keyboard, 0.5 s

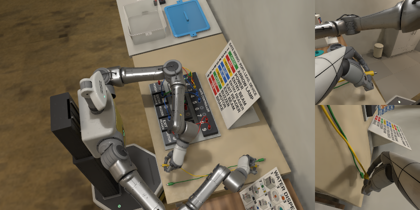R 308 1534 601, 75 66 10, -7 -7 100, 1, tips 18 38 122, 20 63 123, 7 48 68, -11 46 60. L -146 1472 601, -59 80 -5, -1 5 100, 2, tips 17 -37 122, 20 -61 124, 7 -49 68, -11 -47 60. Base. Camera 2399, -10 83 55, 99 13 0

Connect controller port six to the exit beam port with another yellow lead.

R> a37 r78 w11 i3 e4 j11 x1 thumb 1 7 -4 index 1 -6 -5 ring 0 1 0 L> d57 r100 w29 k7 e8 l14 x2 thumb 1 -12 -5 index 2 10 -8
